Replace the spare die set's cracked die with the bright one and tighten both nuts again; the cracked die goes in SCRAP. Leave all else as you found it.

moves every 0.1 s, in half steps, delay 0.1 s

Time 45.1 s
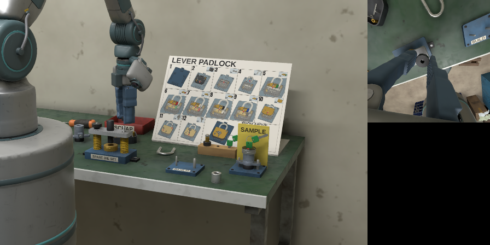C514 R463601643500600500545500411028e437457597

R535510481500532500500
R537518479500536500500
R535528481500538500500
R531534482500538500500
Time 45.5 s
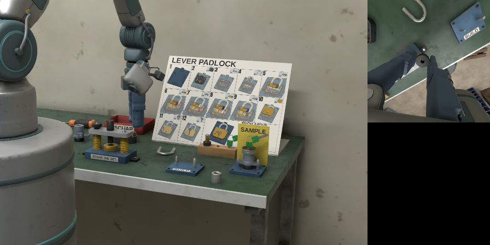C514 R471605640500600500522500403028e442460597

R526540485500538498500
R522542487500538498500
R516544490500538500500
R511546493500538500500
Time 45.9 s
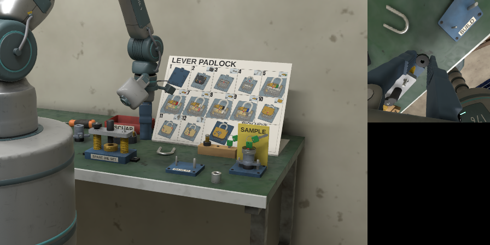C514 R475614638500600500495500400028e448466600

R507548495500538500500
R505548495500536498500
R503546496500530500500
R500542498500522500500
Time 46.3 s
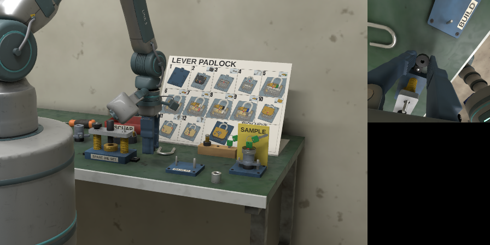C514 R477624637500600500470500404028e453473604

R500534500502512500500
R498524500
R498510498
R498502498500500500500
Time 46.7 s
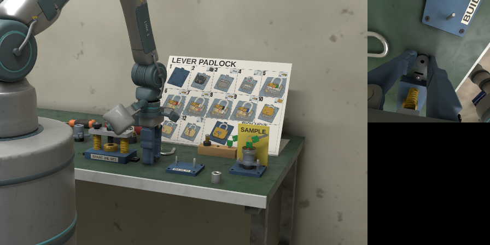C514 R477630637500600501465500406028e455477607

hold
hold
R498498500
hold
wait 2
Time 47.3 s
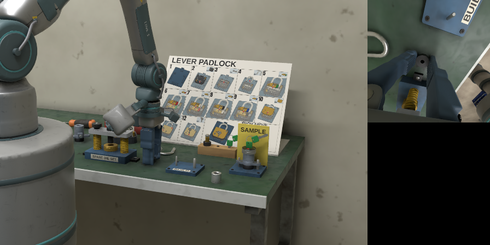C514 R477630637500600500465500406028e455477607

R498498498500500500510
R498498498500500500508
hold
hold
hold
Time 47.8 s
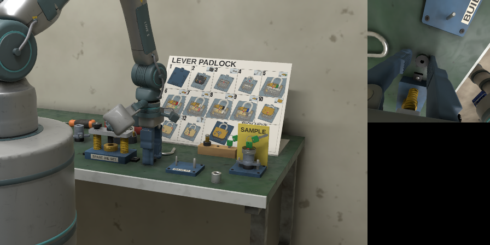C514 R477630637500600500465500406036e455477607

R498484498
R497466495
R490438497
R482414502
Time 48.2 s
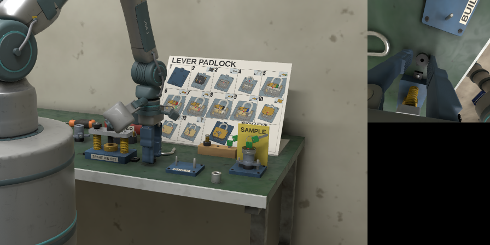C514 R477626637500600500465500406036e453473604

R464402511
R443408520
R422422528
R409436534
